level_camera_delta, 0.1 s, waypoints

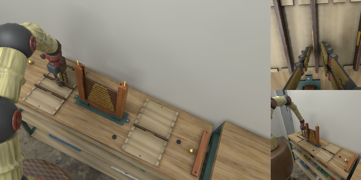R -298 1065 732, 0 100 0, 42 0 91, 27. Base. Camera 1103, 10 83 55, 99 -12 0

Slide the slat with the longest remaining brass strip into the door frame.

R501506500500499501473 B500500500
